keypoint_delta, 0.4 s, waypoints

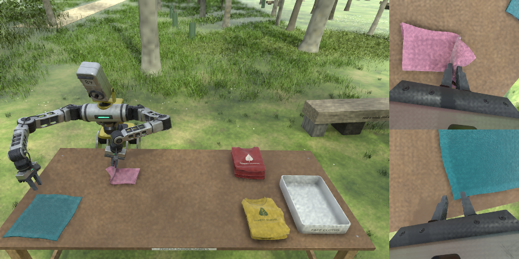R -827 981 926, 17 98 -5, -4 -4 -100, 31. L -454 967 1082, -23 97 0, -97 -23 -1, 10. Base. Camera 1803, 1 54 84, 100 -2 0

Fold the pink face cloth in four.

R500500500 L558512501467484499455490499 B499500500
